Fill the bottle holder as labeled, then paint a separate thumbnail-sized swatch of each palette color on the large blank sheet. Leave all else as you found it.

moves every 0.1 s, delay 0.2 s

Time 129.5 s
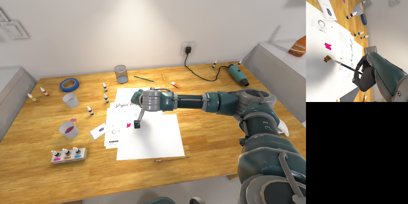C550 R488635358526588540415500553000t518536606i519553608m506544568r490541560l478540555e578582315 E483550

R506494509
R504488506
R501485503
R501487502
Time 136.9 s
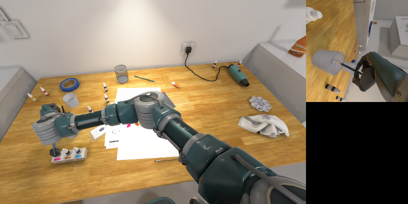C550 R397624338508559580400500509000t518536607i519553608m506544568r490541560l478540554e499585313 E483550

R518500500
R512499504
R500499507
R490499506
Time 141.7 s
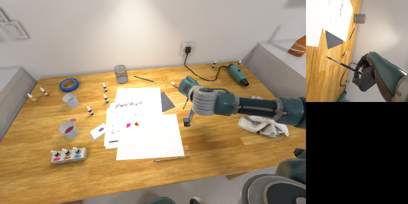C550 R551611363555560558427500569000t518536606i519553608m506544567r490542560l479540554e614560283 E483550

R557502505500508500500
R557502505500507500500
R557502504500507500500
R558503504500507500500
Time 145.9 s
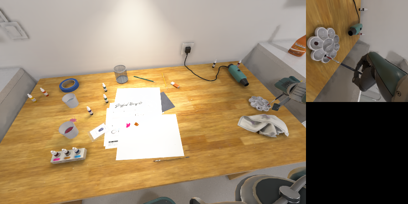C550 R675627375576561521474500596000t518536607i519553608m506544567r490542560l478540554e618556274 E483550

hold
hold
hold
hold
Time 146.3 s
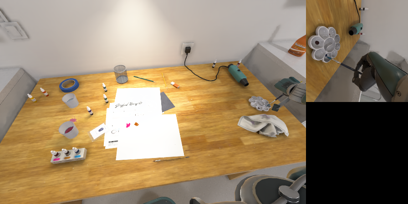C550 R675627375576561521474500596000t518536607i519553608m506544567r490542560l478540554e618557274 E483550

R499499499
hold
R499499499
hold
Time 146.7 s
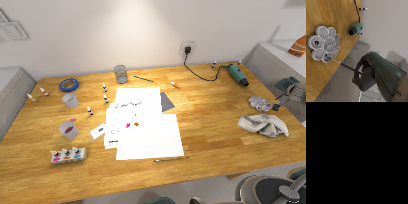C550 R675627375576561521474500597000t518536607i519553608m506544567r490542560l478540554e618557274 E483550

hold
R498499498
R497499498
R497499498
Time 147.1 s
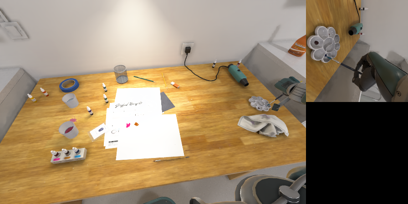C550 R675627375576561521474500596000t518536607i519553608m506544567r490542560l478540554e618557274 E483550

hold
hold
R499499498
R500493498
R501487498
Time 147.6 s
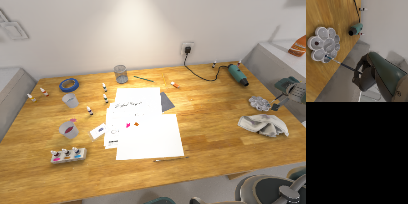C550 R675627375576561521474500596000t518536607i519553608m506544567r490542560l478540554e618557274 E483550

R494484498500499501500
R484485497499498501500
R471487496499496502500
R459490494499495502500
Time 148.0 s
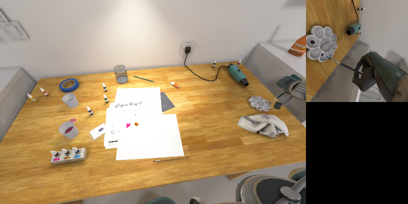C550 R673622375575562522472500596000t518536607i519553608m506544567r490542560l478540554e619554271 E483550

R449493493499495503500
R444495494499495503500e504494485
R441497494498494503500
R440499494498493503500
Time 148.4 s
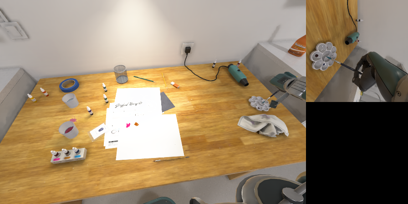C550 R657619374572565525467500594000t518536607i519553608m506544567r490542560l478540554e621549264 E483550

R440501493498493503500i500496498
R441501494498494504500t500504498r500500499
R441501494498494504500m500500499
R441502494498494503500l501500499
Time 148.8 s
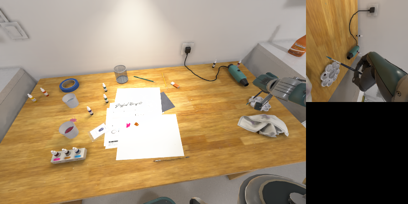C550 R630619371566568531457501590000t518536607i519553608m506544567r490542560l478540554e621548261 E483550

R441502494498494503500t501503499i501497498l501500500
R440502495498493503500m500500501r500500501
R441501494498493503500t500503499
R441502494498493503500
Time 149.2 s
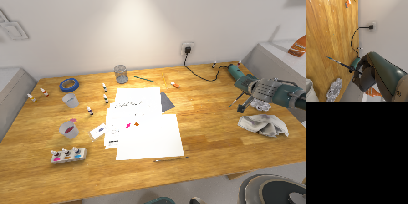C550 R606620369560572534449501586000t518536607i519553608m506544566r490542559l479540554e621549264 E483550

R441501494497494504500
R440501494497494504500
R441501494498494503500
R441502494498493503500
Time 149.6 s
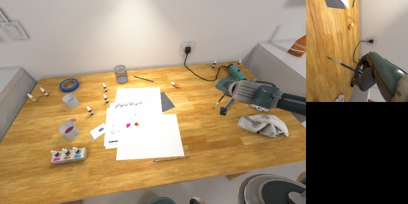C550 R582620367554576537442502581000t518536607i519553608m506544567r490542560l479540554e619553270 E483550

R441501494498493503500
R441501494498494503500
R440501494498494503500e485515531
R440502495498494503500
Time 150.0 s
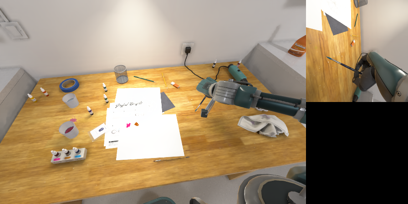C550 R558621365547579539434502575000t518536607i519553608m506544567r490542560l479540554e615559280 E483550

R441501495498493503500
R441503494498493503500
R442505493498494503500
R443507494498494503500
